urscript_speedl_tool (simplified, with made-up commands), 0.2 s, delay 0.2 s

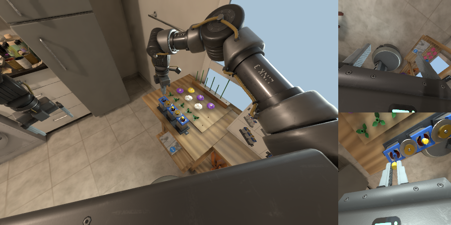R -35 474 507, 0 100 1, 37 1 -93, 12. L -515 448 265, 0 100 0, 59 0 80, 110. Base. Head -11 54. Camera 650, 0 81 59, 100 0 0

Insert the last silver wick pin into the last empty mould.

right: speedl(in_tool([0.000, 0.002, 0.087, 0.00, 0.00, 0.00]), a=5)
right: rq_move(255)
left: speedl(in_tool([0.000, 0.000, 0.000, 0.00, 0.00, 0.00]), a=5)
left: rq_move(0)
set_base([0.000, 0.000, 0.00])
set_head([0.00, 0.00])
